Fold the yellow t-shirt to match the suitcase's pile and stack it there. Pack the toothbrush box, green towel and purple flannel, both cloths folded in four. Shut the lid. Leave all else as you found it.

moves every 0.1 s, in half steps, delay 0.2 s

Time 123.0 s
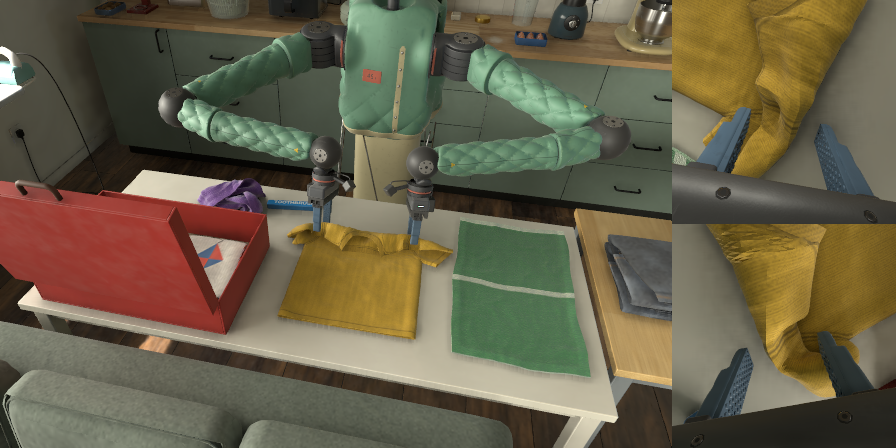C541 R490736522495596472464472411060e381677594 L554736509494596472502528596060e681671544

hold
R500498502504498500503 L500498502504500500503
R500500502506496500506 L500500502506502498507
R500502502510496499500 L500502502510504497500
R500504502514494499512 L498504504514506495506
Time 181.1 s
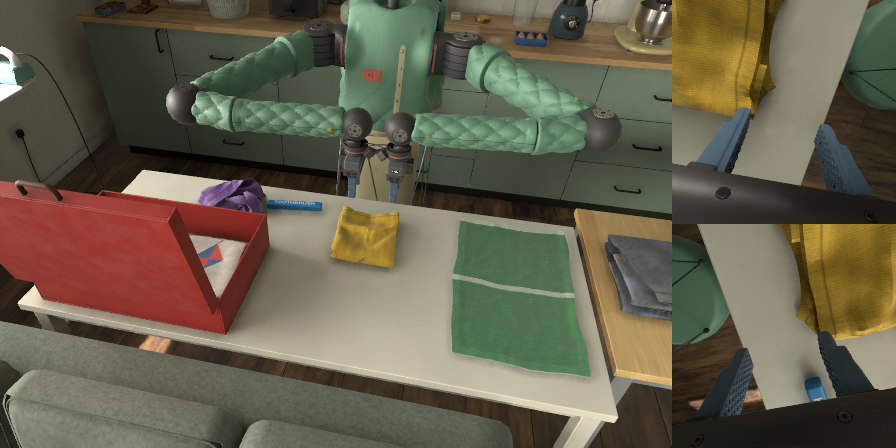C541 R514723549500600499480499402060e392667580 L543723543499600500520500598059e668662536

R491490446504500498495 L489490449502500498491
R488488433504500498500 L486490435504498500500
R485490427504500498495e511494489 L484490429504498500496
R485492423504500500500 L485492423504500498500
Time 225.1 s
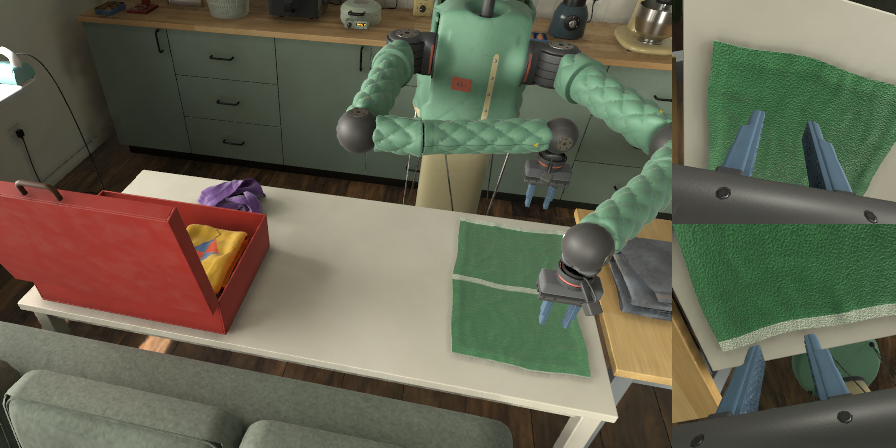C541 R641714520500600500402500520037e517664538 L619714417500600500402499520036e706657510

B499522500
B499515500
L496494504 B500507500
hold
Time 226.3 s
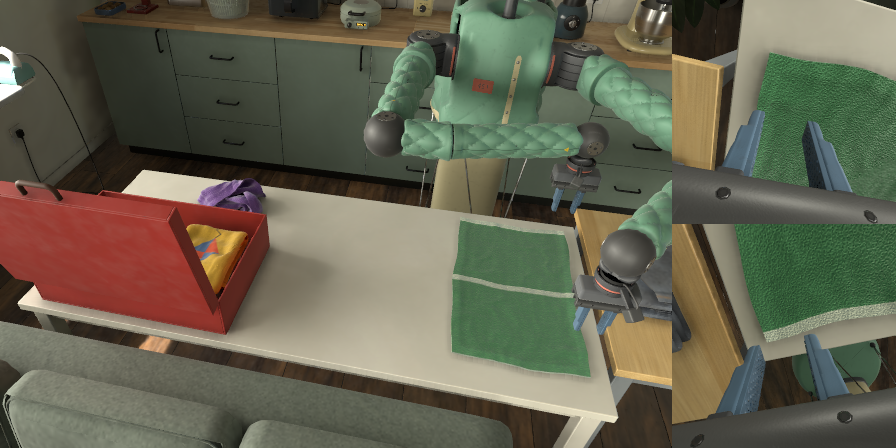C541 R657716517500600500402500520037e533665535 L635716414500600500402499520036e722658507

R504558500 L502558500
R502556502 L500556502e480534499
R500546502e504528502 L500544504
R498534504 L500532504
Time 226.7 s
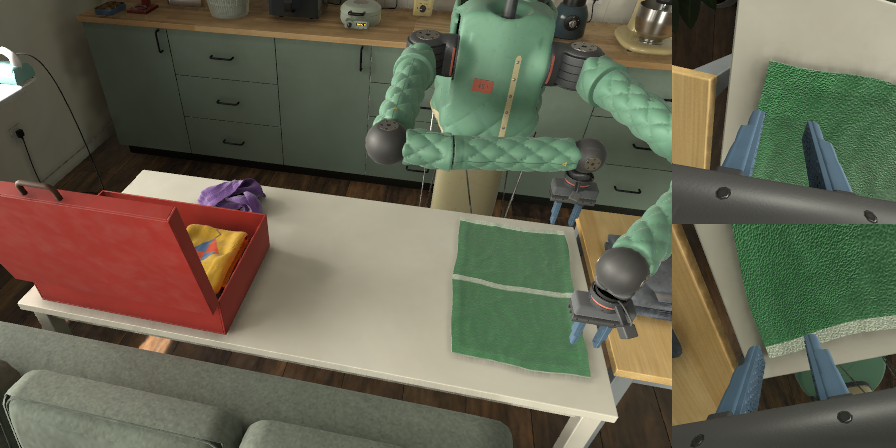C541 R658727516500600500402500520037e534672535 L635727413500600501402500520036e721664507

R498522504 L498522504
R498512502 L498510502
L498500502
hold
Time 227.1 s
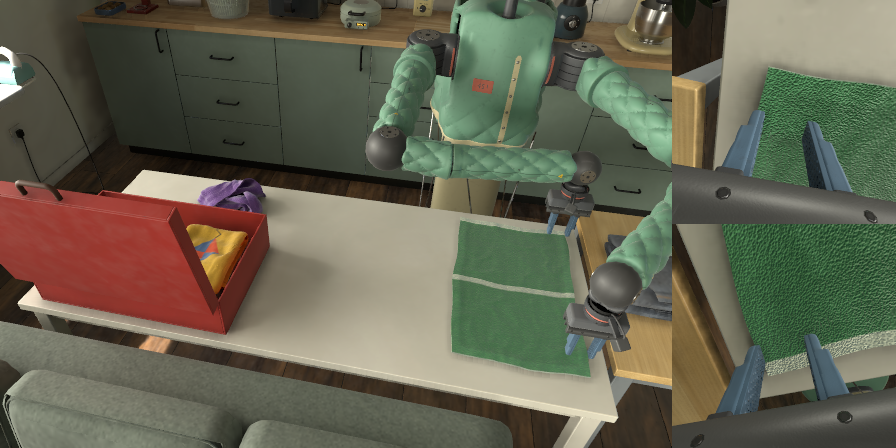C541 R658736516500600500402500520037e534676535 L636736414500600500402500520036e721667507

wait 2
R500498502 L498498502
R500506502 L498506502
R498514502 L498514502
R498518502 L500518502
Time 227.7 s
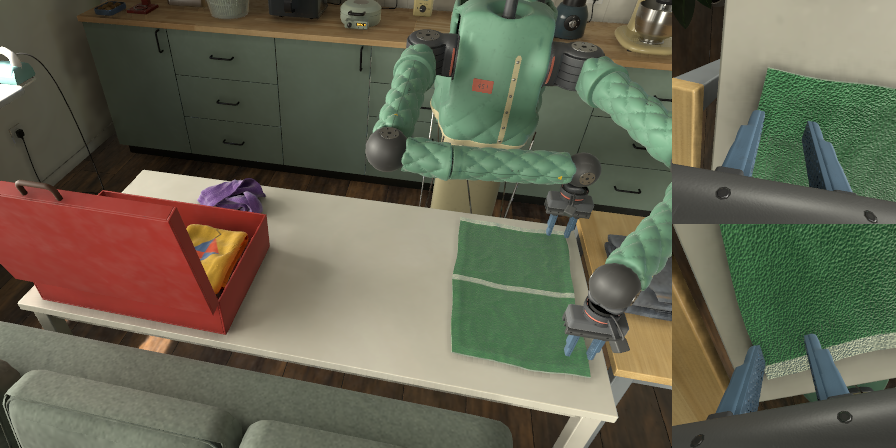C541 R658736516500600500402500520037e534676535 L636736413500600500402500520036e721667507

R498514502 L500516502
R500510504 L498510504
R500504504 L498504504
R500502502500500500497
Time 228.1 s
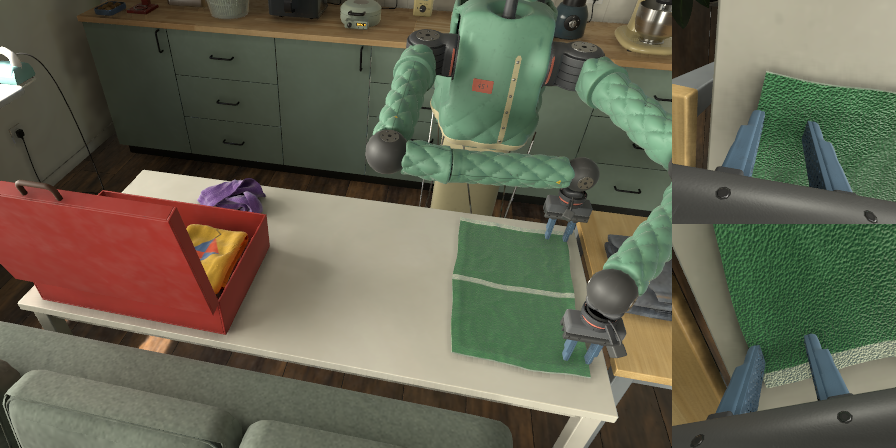C541 R658740516500600500402500520037e534678536 L636740413500600500402500520036e721669507

R498502502
R498502502 L498502502
hold
hold
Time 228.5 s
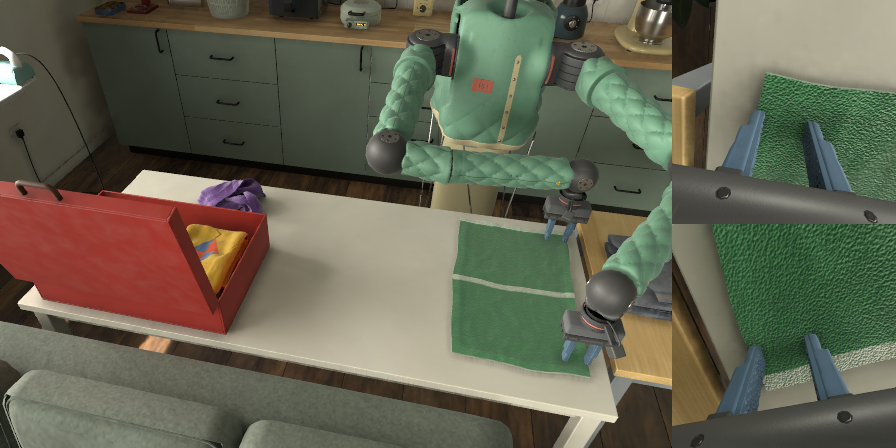C541 R658741516499600500402500520037e535679536 L636741413500600500402500520036e721670507

L498504502
hold
L500502504
hold
R498502502500500500495 L498502502500500500493
L496502504
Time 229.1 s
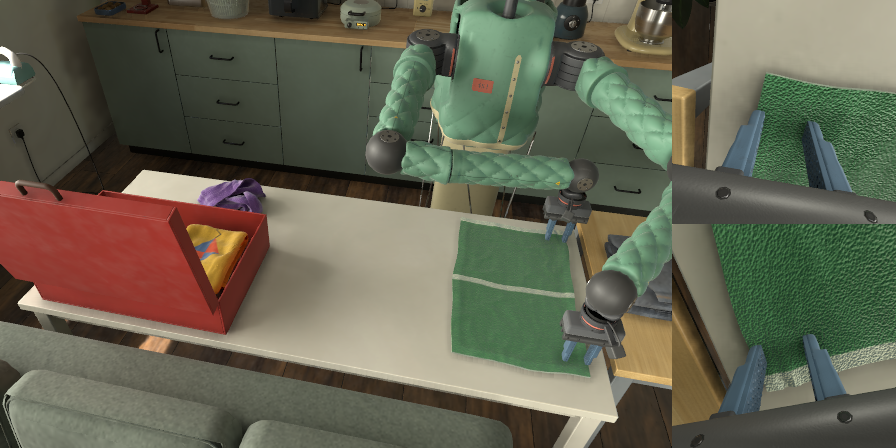C541 R658741516500600500402500520035e535679536 L636741413500600500402500520036e720670507

R494500502500500500490 L494502504500500500490
R492500504 L492502504
R492502504500500500494 L492502504500500498493
R492502504 L492502504
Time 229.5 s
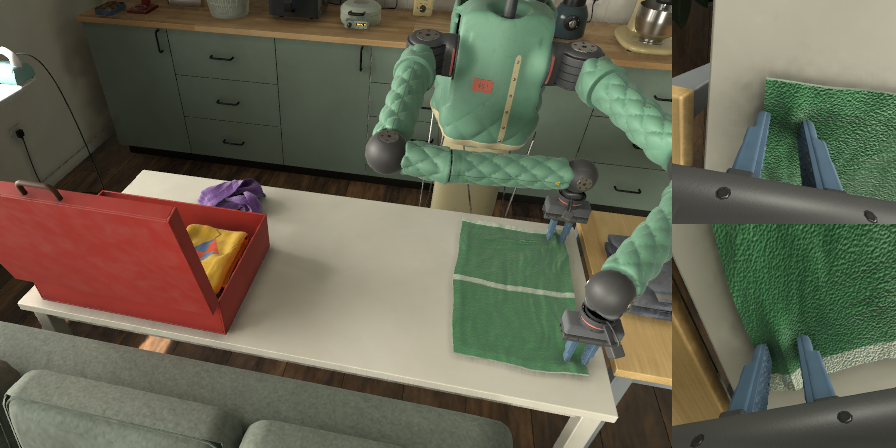C541 R658741516500600500402500520025e534679536 L635741414499600500402499520026e720670507

R492502502500500500496 L492502504500500500495
R490502503 L492502504
R490502505500500500492 L492502504500500500493
R488502505500500500492 L490502505500500500493
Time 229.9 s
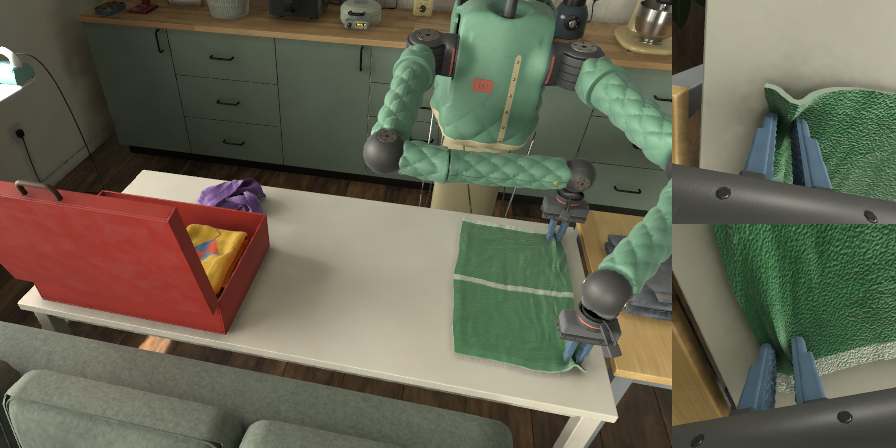C541 R656741516500600500402500520015e533679536 L634741414500600500402500520015e719670507

R488502505 L490502505
L492502504
R494502504
hold
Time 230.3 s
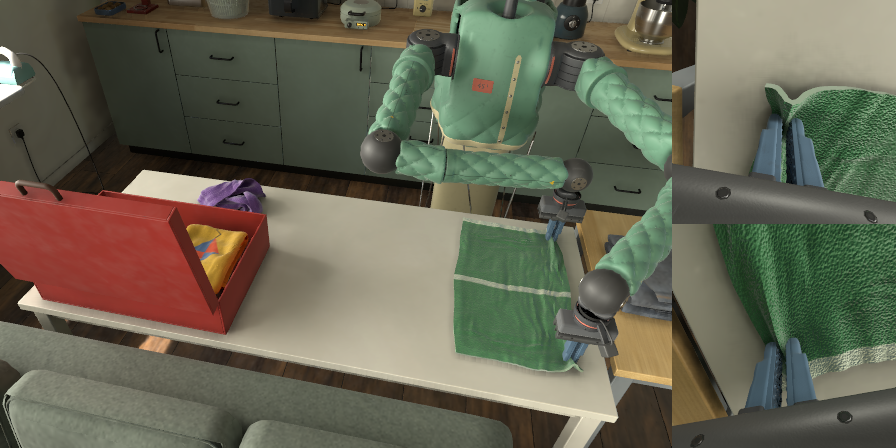C541 R655741516500600500402500520006e531679537 L632741414500600500402500520006e718670507

hold
hold
R498494504500500500497 L496496502500500500497
R498488504 L496488502
R496478504 L494476502498500498500
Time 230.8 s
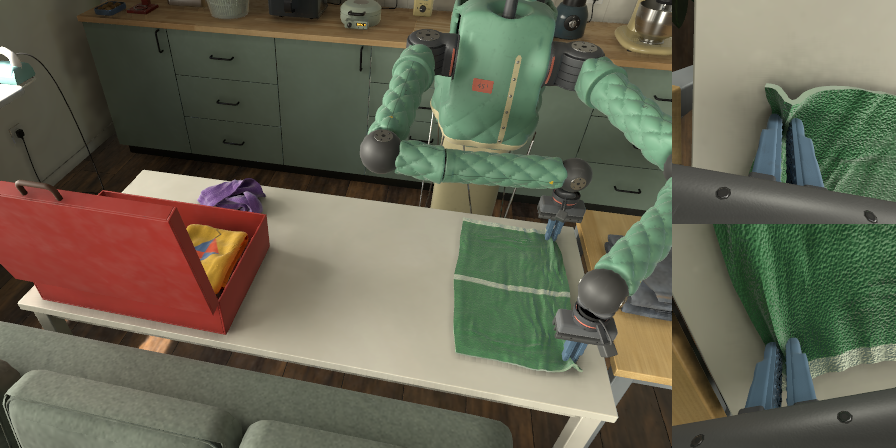C541 R654741516500600500402500520006e531679537 L632741414500600500402500520006e718670507

R494466506500498498500 L494464502
R491460509500498496497 L490458505498500498497
R486460507 L488458505500500496500
R482460505500500496500 L482460505500500494500
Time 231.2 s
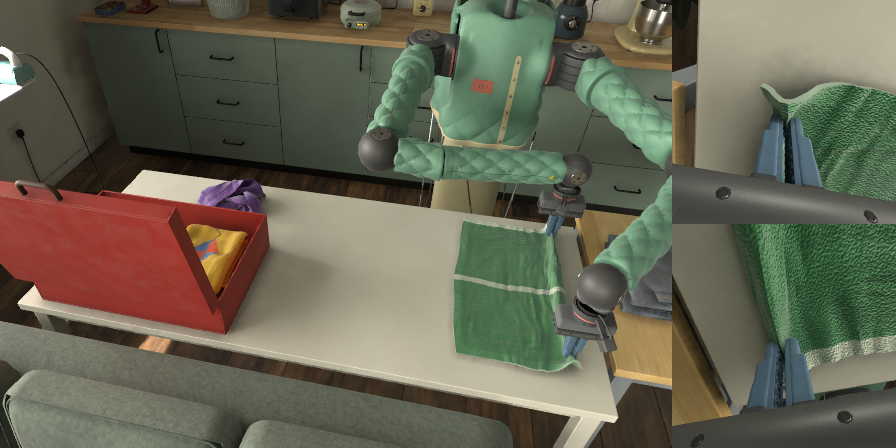C541 R653736517501600500402501519005e530677537 L631736414501600499402501520004e718668507

R478460507500500492500 L476460505498500492500
R474464508500500492500 L472462508498500492500
R470466508498500492500 L469466510498500492500e449486493
R469472510498500492500 L469472510498500492500e445486491
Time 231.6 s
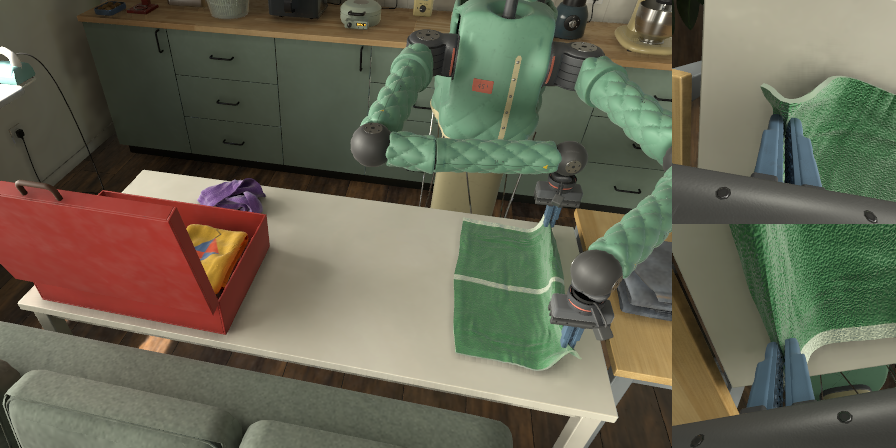C541 R650728518505600499402505519005e524675539 L627728415505600499402505520004e714664506

R465476510499500490500e453502523 L464472508497500490500
R465478510499500490500 L462478508497500490500
R462480508497500488500 L461478510497500488500
R463486510497500488500 L463484512497500488500
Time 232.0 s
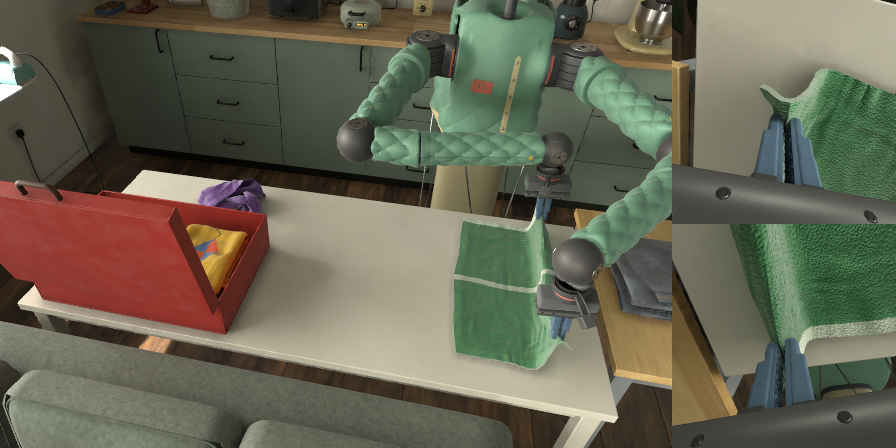C541 R643723519511599498402511519004e515673543 L620723416511599498403511520004e708659505

R463484510499500490500 L461484510497500490500
R463486510499500490500 L461486510497500490500
R463490510497500488500 L461488510497500488500
R461494510497500488500 L461494510497500488500
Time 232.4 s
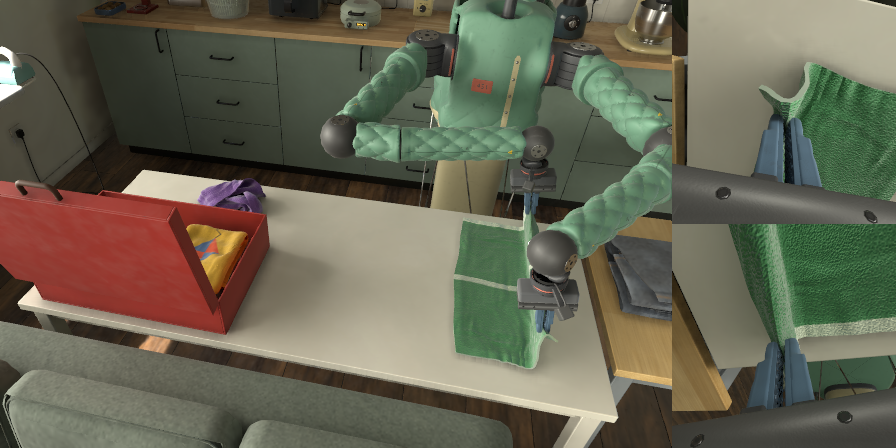C541 R635720520518598497404519519004e505674549 L612720418518598496404519519004e699657504

R461496510497500488500 L459496511497500488500
R463500510499500490500 L461500510497500490500
R465504510499500490500 L463502510497500490500
R465508510497500490500e455520543 L465506510497500490500
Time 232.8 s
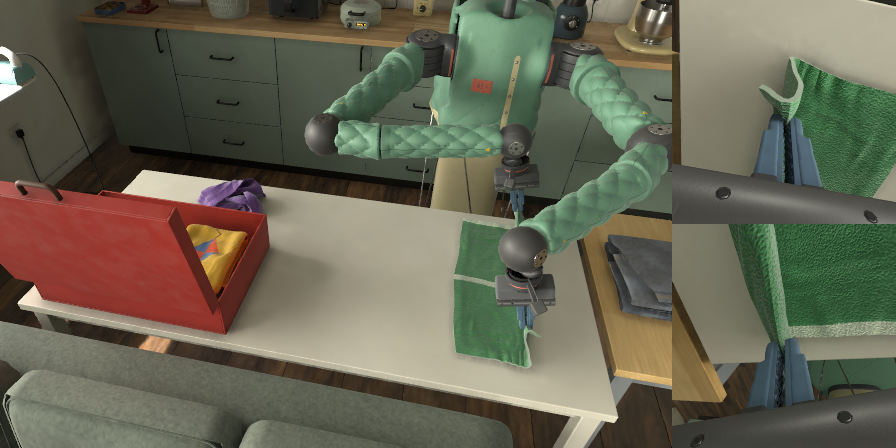C541 R626719522526596495406527519004e493677557 L603719420526596495406527519004e688656504

R464508508497500490500e453518545 L465508510497500488500
R467510510497500490500 L465510510497502488500
R467514510497500490500 L465514510497502490500
R468516508499500490500 L466516508498500492500e421520515
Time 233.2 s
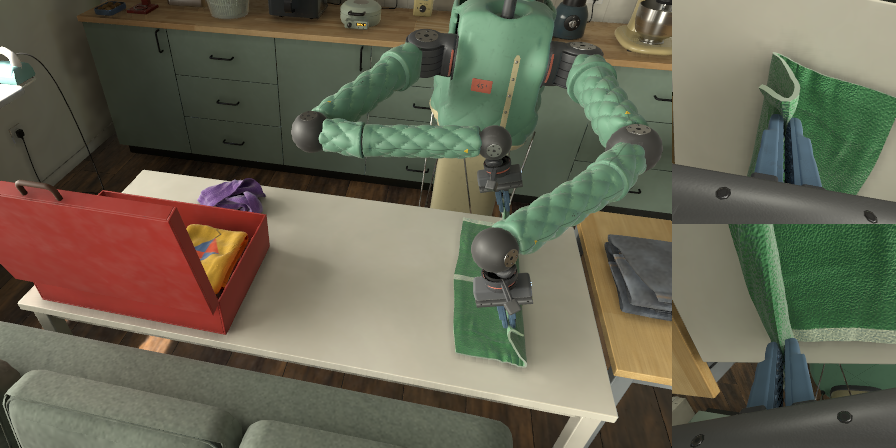C541 R618721524533594493408534518004e483680566 L595721422534594494408534519004e677656505

R468518508500500492500 L468518508498500492500
R471524510500500494500 L468520508498500494500
R472526508 L473528510498500496500
R478530507500500498500 L478530507
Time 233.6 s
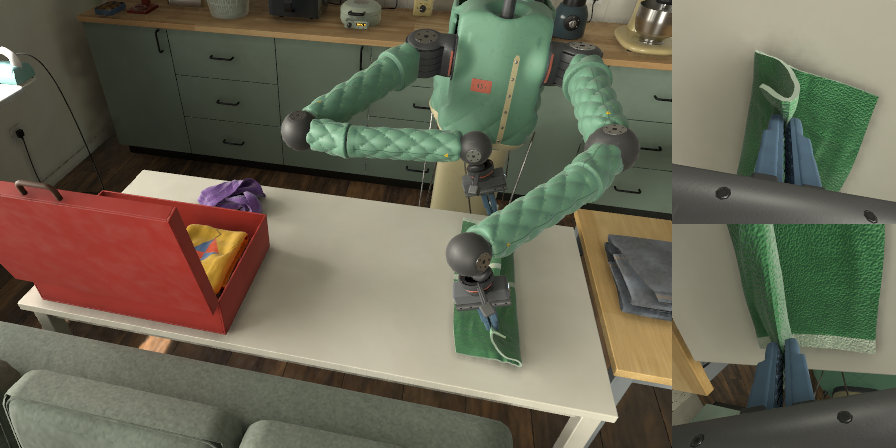C541 R611725525539592492410540518004e475684575 L587725423539592492410540518004e665658507

R482532507500500498500 L480532507
R484530505 L484530505498500498500
R486528505500500498500 L486526507
R492522504 L490518505
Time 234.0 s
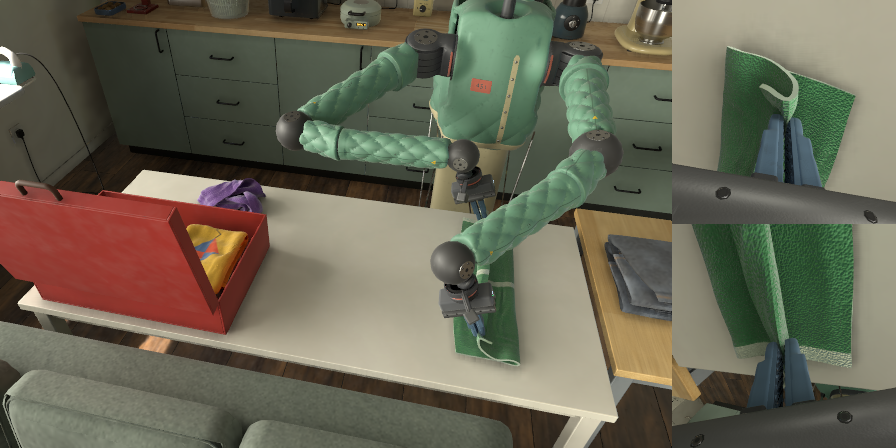C541 R606732527540591492411541518004e470688582 L582732424540591492411541518004e658662509

R496512504 L496512504
R500504502
R500500502
L504498502
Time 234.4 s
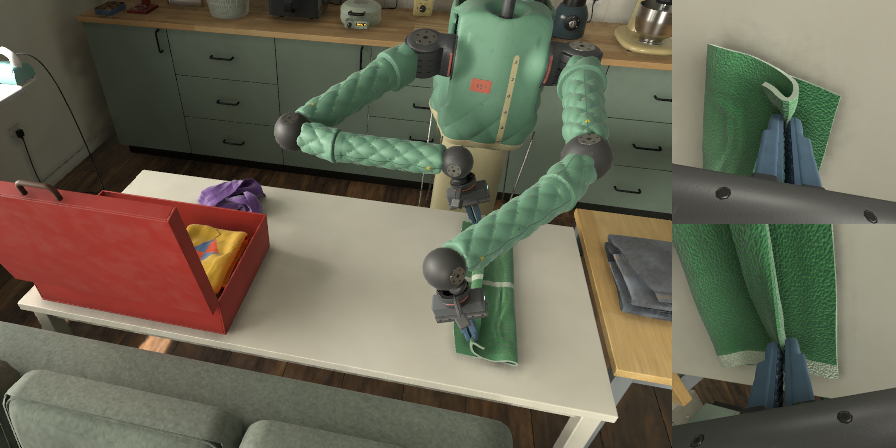C541 R604736527541591492411542518004e469691585 L580737425541591491411542518004e655665510

hold
hold
L502496502
R506498502
hold
